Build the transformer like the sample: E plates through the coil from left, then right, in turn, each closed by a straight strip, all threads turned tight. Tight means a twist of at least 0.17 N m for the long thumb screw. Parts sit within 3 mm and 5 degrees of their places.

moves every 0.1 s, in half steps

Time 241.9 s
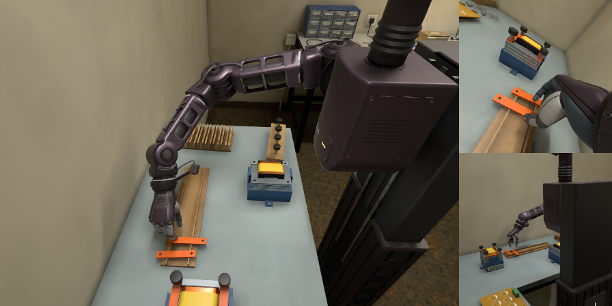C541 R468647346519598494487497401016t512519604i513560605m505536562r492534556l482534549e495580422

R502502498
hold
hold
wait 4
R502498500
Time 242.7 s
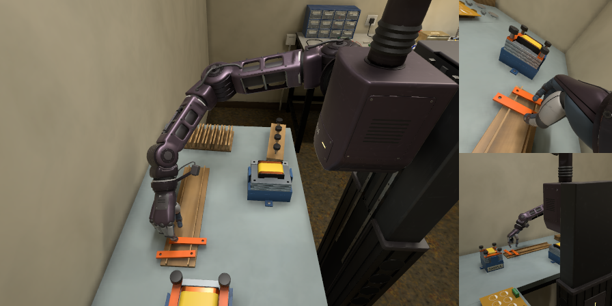C541 R468648346519598494486497401016t512519604i513560605m505536562r492534556l482534549e495580422

hold
hold
hold
R507516493500492502500
R512532490500484502500
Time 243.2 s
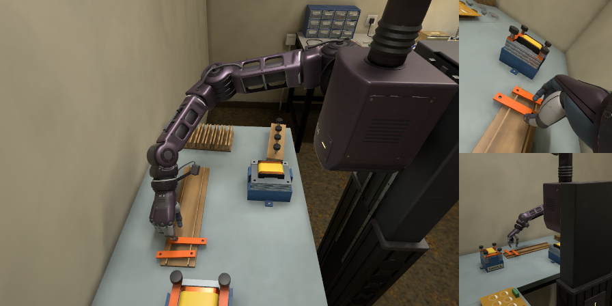C541 R468648346519598494487497401016t512519604i513560605m505536562r492534556l482534549e495581421

R514544491500484500500
R511540494
R507526495500496500500
hold
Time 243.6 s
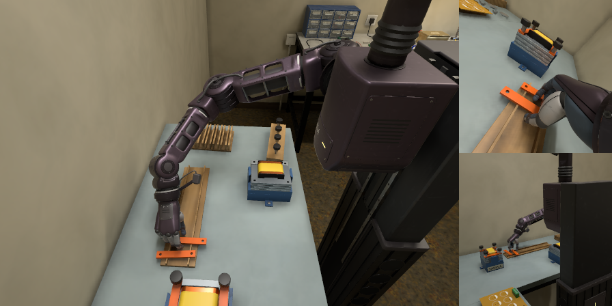C541 R470656345519598495496496400016t512519604i513560605m505536562r492534556l482534549e497587418

hold
Rt500505500i499497500l501499501
hold
R502500498t500505500i500496500
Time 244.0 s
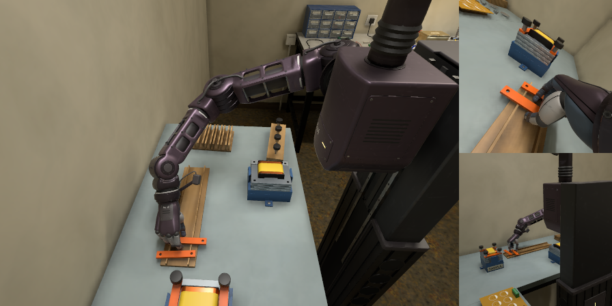C541 R470656345519598496496496400013t512521604i512559605m505536562r492534556l482533550e497587418

Rt500504500i500496500
Rt500504500i500496500
Rt500504500i500496500
Rt500504500i500496500
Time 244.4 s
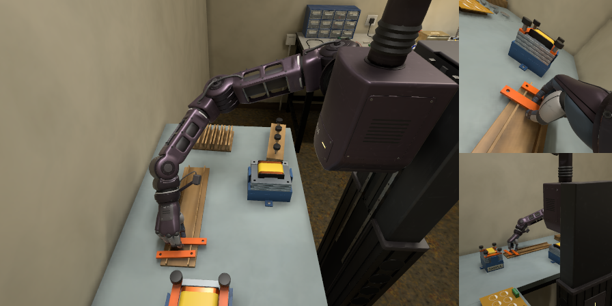C541 R470656345519598496496496400007t512526605i513555605m505536562r492534556l482533550e497587418

Rt501503499i501496499
Rt501509497i502491497m500500498r500500498l500500498
Rt501514495i502486495m501500497
Rt501514495r500500497l501500498
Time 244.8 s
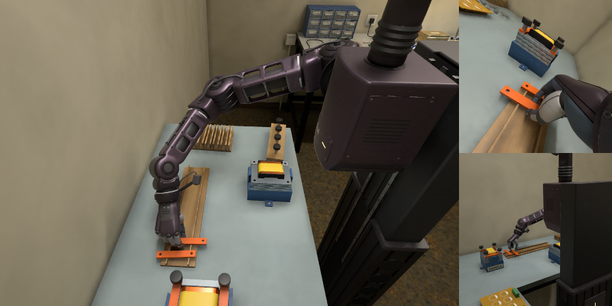C541 R470656345519598496496496400004t513528604i513553605m505536560r492534554l482533548e497587418

Rt501514495i502486495m500500497l501500498
Rr500500498
Rm500500497r500500498l500500498
hold
Rm500500497r500500498l500500498
R502496498e500490502
R502476500m500500498r500500498l500501498e493472507
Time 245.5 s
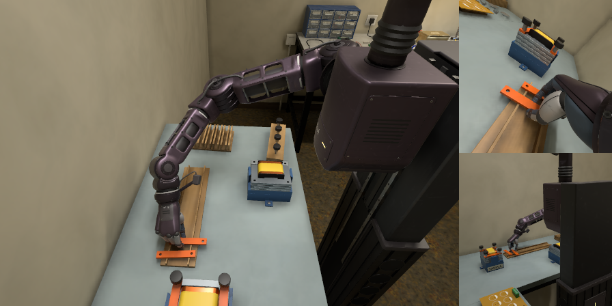C541 R470656345519598496496496400004t513528604i513553605m505536555r492533550l482533545e497587418

R502450498e489460512
R502424500
R502408498m500501499r500501499l500501499
R502400498
